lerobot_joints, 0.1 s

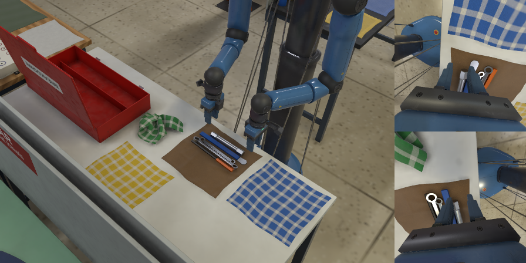R joints -22 -11 109 0 -99 -68, 343 -107 74, -1 0 -100, -100 -1 1, 34. L joints -21 -12 110 0 -98 -69, 343 116 74, 0 0 -100, 100 1 0, 36. Torso joints 828. Base. Camera 1336 678 1305, -52 -45 -72, -68 74 3
{"right_j1.pos": -22.5, "right_j2.pos": -11.2, "right_j3.pos": 109.4, "right_j4.pos": 0.0, "right_j5.pos": -98.5, "right_j6.pos": -68.2, "right_grip.pos": 36, "left_j1.pos": -20.8, "left_j2.pos": -11.9, "left_j3.pos": 110.0, "left_j4.pos": -0.1, "left_j5.pos": -98.2, "left_j6.pos": -68.9, "left_grip.pos": 38, "t1.pos": 827.7, "forward.pos": 0.0, "left.pos": 0.0, "turn_left.pos": 0.0}

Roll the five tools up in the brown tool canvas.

{"right_j1.pos": -22.3, "right_j2.pos": -11.3, "right_j3.pos": 104.9, "right_j4.pos": 0.0, "right_j5.pos": -93.8, "right_j6.pos": -68.3, "right_grip.pos": 36, "left_j1.pos": -20.8, "left_j2.pos": -12.0, "left_j3.pos": 105.8, "left_j4.pos": -0.1, "left_j5.pos": -93.8, "left_j6.pos": -68.8, "left_grip.pos": 35, "t1.pos": 827.7, "forward.pos": 0.2, "left.pos": 0.0, "turn_left.pos": 0.0}
